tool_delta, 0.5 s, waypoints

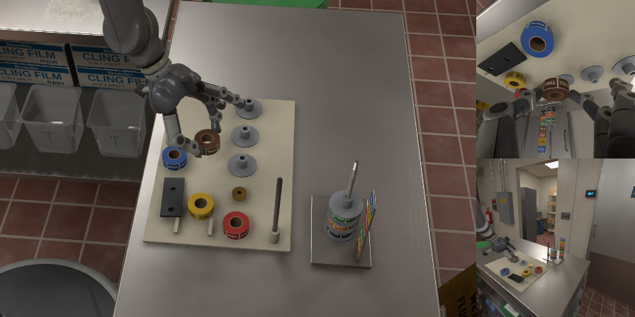R -59 1038 890, 49 84 -23, 50 -5 87, 48, tips 0 -37 176, 30 105 172, 0 35 178, -30 105 172. Base. Camera 1137, 1 78 62, 100 -1 0

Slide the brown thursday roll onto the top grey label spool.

R430499495499499500486t500508498i500490505m500487497r500490505 B500500500
